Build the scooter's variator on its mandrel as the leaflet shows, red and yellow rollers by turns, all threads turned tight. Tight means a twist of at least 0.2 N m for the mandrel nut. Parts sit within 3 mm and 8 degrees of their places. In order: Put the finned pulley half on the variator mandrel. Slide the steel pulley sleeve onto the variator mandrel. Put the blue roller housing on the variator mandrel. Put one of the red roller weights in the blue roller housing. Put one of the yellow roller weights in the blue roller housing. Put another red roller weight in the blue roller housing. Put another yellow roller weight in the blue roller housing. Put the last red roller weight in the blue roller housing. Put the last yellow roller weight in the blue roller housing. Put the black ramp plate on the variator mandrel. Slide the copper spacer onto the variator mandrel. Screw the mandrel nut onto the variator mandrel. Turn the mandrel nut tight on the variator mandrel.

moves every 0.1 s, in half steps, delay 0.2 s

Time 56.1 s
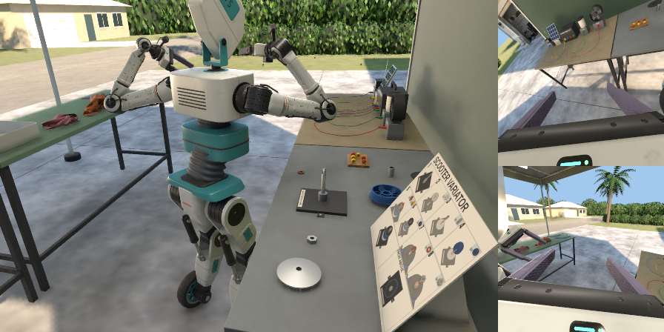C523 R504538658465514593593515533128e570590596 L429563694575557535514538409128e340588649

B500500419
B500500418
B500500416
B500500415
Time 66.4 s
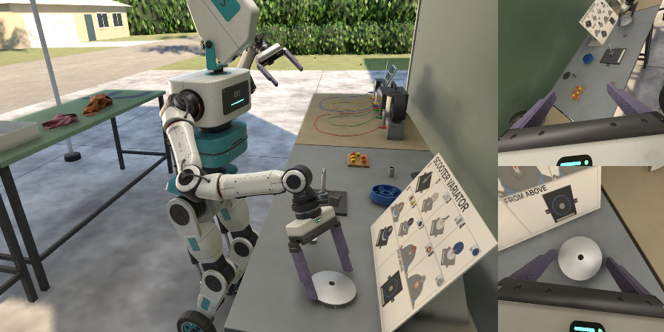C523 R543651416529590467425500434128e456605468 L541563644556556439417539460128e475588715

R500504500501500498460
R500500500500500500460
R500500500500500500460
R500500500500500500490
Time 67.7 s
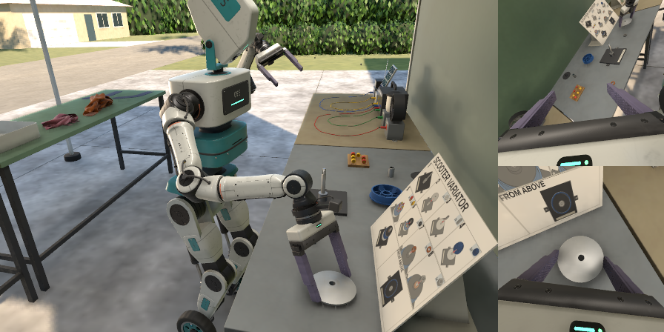C523 R543653416529590467425501434110e456606468 L541563644556557439417539460128e475588715

R507420540502482501500e503482492
R511432567502480501500e504494498
R515452589502478501500
R516464599502478501500
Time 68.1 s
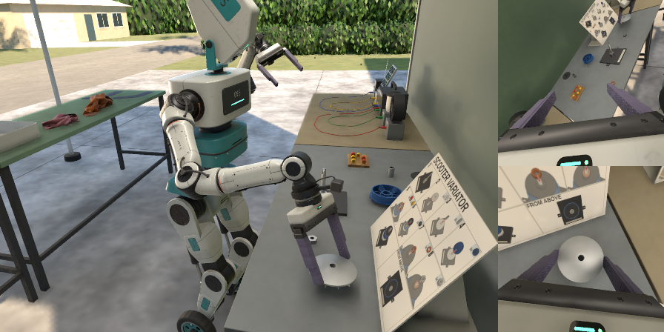C523 R544640420531590471432500427110e456602466 L541563644556557439417539460128e475588715

R515468604503478502500
R517470605503478502500
R517470605502478501500
R516470606500478500500
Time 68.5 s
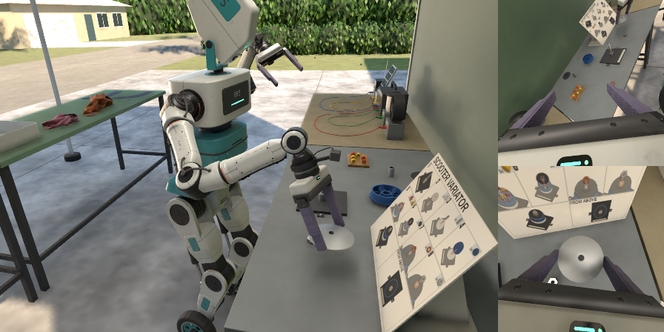C523 R547631441534591477445500417110e457602467 L541563644556557439417539460128e475588715

R516470606503478499500e519486501
R517470605503478499500e519472493
R515470604501478498500e523476498
R517470605501478498500e528476502
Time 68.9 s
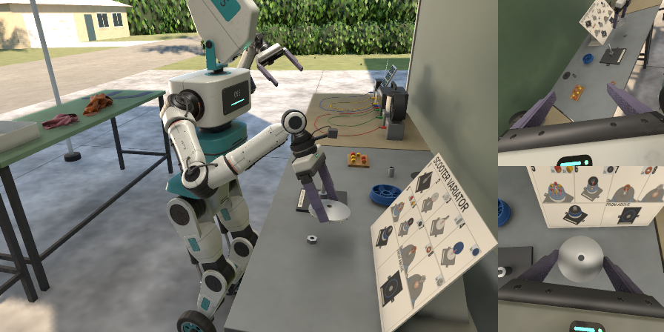C523 R550625464537591484459500409110e461602468 L541563644556557439417539460128e475588715

R517470605501478498500e532464499
R517474605501478498500e536468504
R516480606501478498500e538472508
R515488604501478498500e539478514
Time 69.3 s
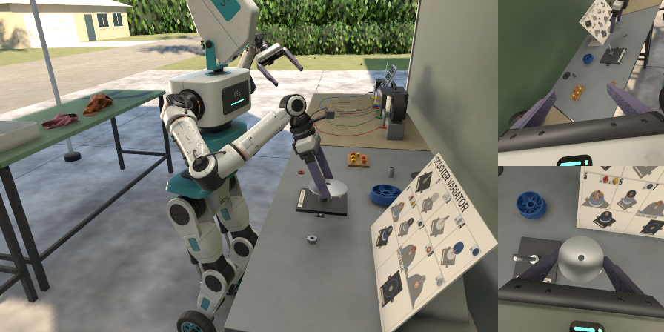C523 R553618486540591490475500403110e467595468 L541563644556557439417539460128e475588715

R516494599501480498500e540490519
R513500588502482497500
R511504574499484497500
R507504558499488497500
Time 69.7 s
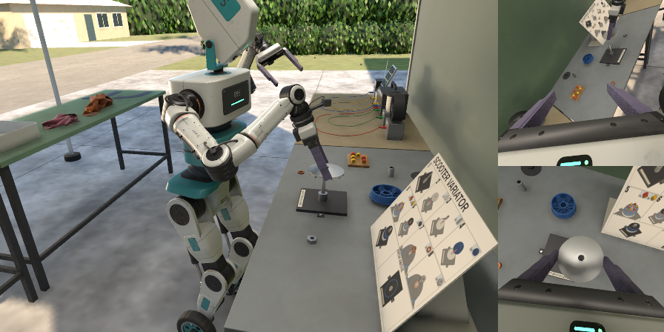C523 R557616509542591496490501400110e476591471 L541563644556557439417539460128e475588715

R506504542501492498500
R504502527501494498500
R503500514
hold
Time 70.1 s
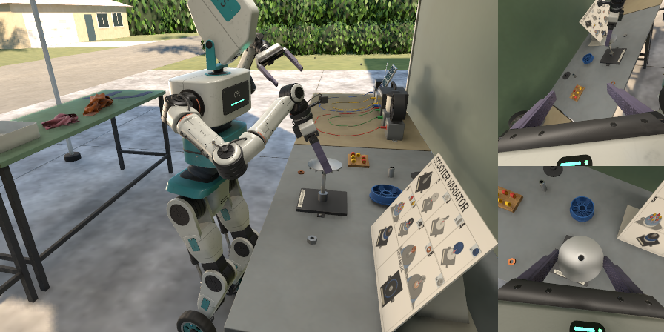C523 R558617522544590500500501400110e481592475 L541563644556557439417539460128e475588715

hold
hold
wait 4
R499506502
R499512502
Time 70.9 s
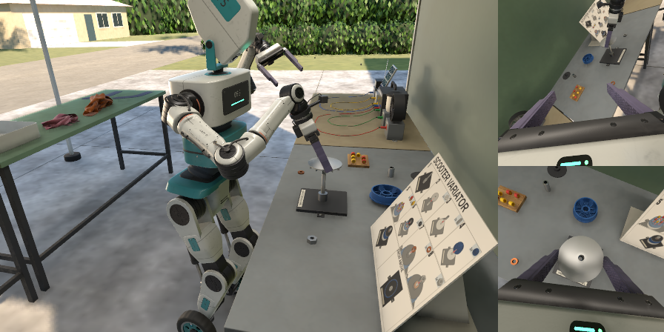C523 R559617524544590501501501400110e482592476 L541563644556557439417539460128e475588715

R497516501
R498516499
R500518500
R500518500
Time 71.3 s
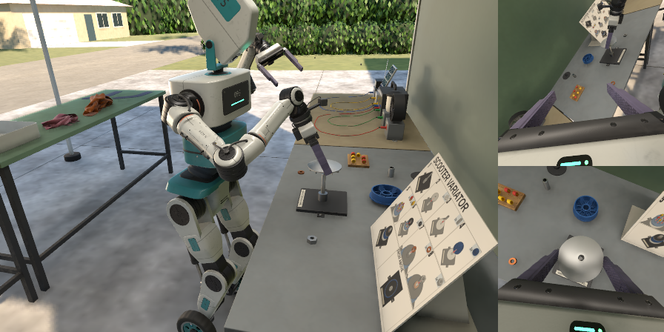C523 R559620524544590501501501400110e481593476 L541563644556557439417539460128e475588715

R500518500
R500520500
R499528502
R500538500
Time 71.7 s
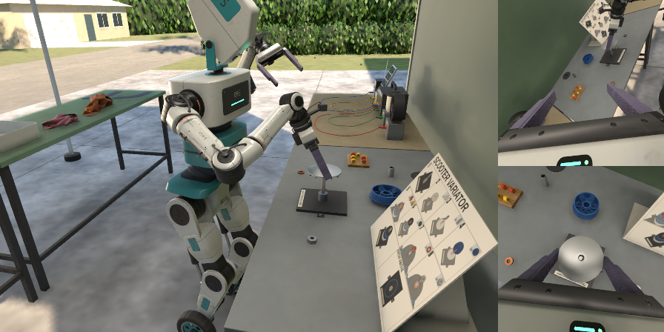C523 R559625524544590501501501400110e480595476 L541563644556557439417539460128e475588715

R500542500
R498544499
R498544499
R500542500
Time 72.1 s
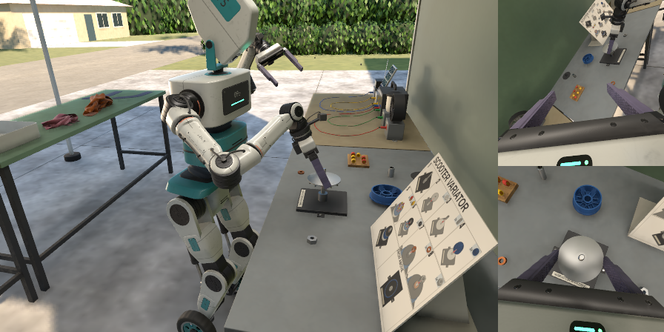C523 R559633524544590501501501400110e478599476 L541563644556557439417539460128e475588715

R500534500
R500524500
R498514499
R500506500
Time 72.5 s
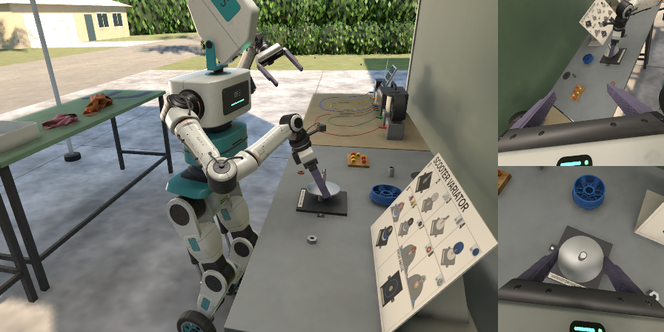C523 R559642524544590501501501400110e475603476 L541563644556557439417539460128e475588715

hold
hold
R500502500500500500516
hold
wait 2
